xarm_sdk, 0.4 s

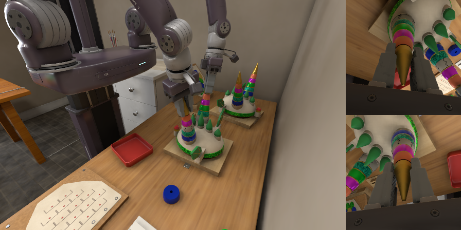R 388 -4 999, -1 26 -97, -41 -88 -23, 23. L 387 192 1000, 0 -26 -97, 53 -82 22, 24. Base. Camera 606 -400 1251, -48 71 -51, 84 54 -3
right.set_servo_cartesian([388.2, -4.2, 999.3, -166.6, 6.5, -23.2])
right.set_gripper_position(212)
left.set_servo_cartesian([386.6, 192.3, 1000.3, 167.2, 7.9, 31.1])
left.set_gripper_position(216)
base.move(0.0, 0.0, 0.0)

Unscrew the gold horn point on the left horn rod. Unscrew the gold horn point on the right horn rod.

right.set_servo_cartesian([389.3, -4.5, 999.4, -166.6, 6.8, -26.0])
right.set_gripper_position(0)
left.set_servo_cartesian([386.7, 192.4, 1000.4, 166.9, 7.0, 28.2])
left.set_gripper_position(0)
base.move(0.0, 0.1, 0.0)
